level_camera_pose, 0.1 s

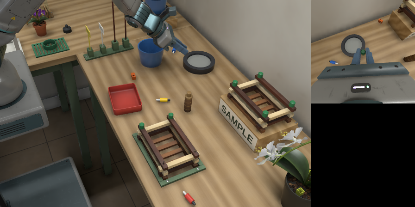R 111 710 1034, 74 67 9, 12 0 -99, 15. Base. Camera 828, 1 69 72, 100 -1 0
R528678508574567509512500401015 B500500500

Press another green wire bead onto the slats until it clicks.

R524677493574567501501500400000
